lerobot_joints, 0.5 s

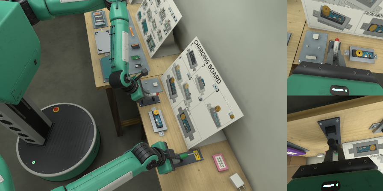R joints 81 40 -96 80 -114 39 29, 802 -219 52, 61 26 -75, -38 92 1, 15. L joints 96 18 -116 100 54 -78 -66, 652 69 54, 56 22 -79, 36 -93 -1, 13. Torso joints 586. Base. Camera 689 -462 876, -6 54 -84, 99 13 2
{"right_j1.pos": 80.8, "right_j2.pos": 40.1, "right_j3.pos": -95.6, "right_j4.pos": 80.1, "right_j5.pos": -113.9, "right_j6.pos": 38.8, "right_j7.pos": 29.1, "right_grip.pos": 14, "left_j1.pos": 95.9, "left_j2.pos": 17.5, "left_j3.pos": -115.9, "left_j4.pos": 100.0, "left_j5.pos": 53.9, "left_j6.pos": -77.5, "left_j7.pos": -65.9, "left_grip.pos": 12, "t1.pos": 586.0, "forward.pos": 0.0, "left.pos": 0.0, "turn_left.pos": 0.0}

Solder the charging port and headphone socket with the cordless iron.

{"right_j1.pos": 79.7, "right_j2.pos": 39.9, "right_j3.pos": -95.7, "right_j4.pos": 79.6, "right_j5.pos": -115.8, "right_j6.pos": 37.7, "right_j7.pos": 30.1, "right_grip.pos": 0, "left_j1.pos": 94.7, "left_j2.pos": 17.0, "left_j3.pos": -116.6, "left_j4.pos": 99.4, "left_j5.pos": 52.6, "left_j6.pos": -77.5, "left_j7.pos": -65.2, "left_grip.pos": 0, "t1.pos": 586.0, "forward.pos": 0.2, "left.pos": -0.1, "turn_left.pos": 0.0}
